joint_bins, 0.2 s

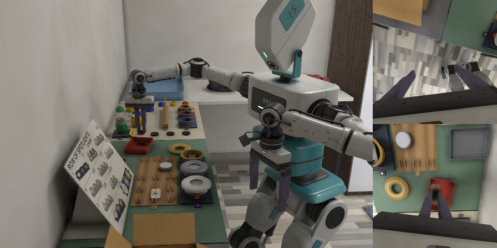R joints 114 69 -118 73 -80 87 -55, 467 -532 114, -1 2 -100, 83 -56 -1, 16. L joints 103 70 -86 126 103 -100 57, 348 289 169, 0 0 -100, 0 -100 0, 128. Torso joints 297. Base. Camera 980 1077 778, -39 -85 -36, -90 43 -1

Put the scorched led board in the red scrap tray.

113 120 127 108 132 116 119 25 128 128 128 128 128 128 128 255 128 128 128 128
